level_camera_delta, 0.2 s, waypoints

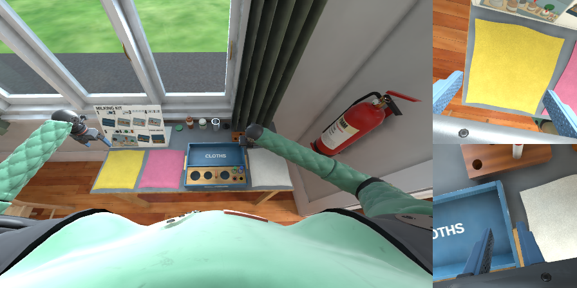R 182 757 467, -1 97 25, 100 0 1, 32. L -662 689 433, 0 100 0, 100 0 0, 110. Base. Head 0 57. Camera 902, 0 84 54, 100 0 0

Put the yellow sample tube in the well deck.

R523499542501499500503 L500500500500500500500 B500500500 E500500
